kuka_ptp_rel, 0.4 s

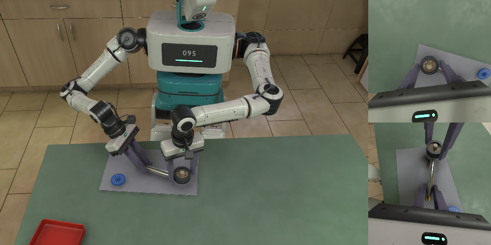R joints 38 46 -35 113 -103 81 -26, 458 -131 24, 17 54 -82, 95 -31 0, 23. L joints 87 8 -84 74 -94 95 -89, 501 2 51, -1 0 -100, 43 -91 0, 69. Torso joints 296. Base. Camera 1171 42 926, -73 -4 -69, -7 100 1

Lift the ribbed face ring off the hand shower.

R: GRIP(0.0)
L: PTP_REL {A1 0.61, A2 0.25, A3 -0.97, A4 0.58, A5 0.57, A6 -0.96, A7 -46.36}
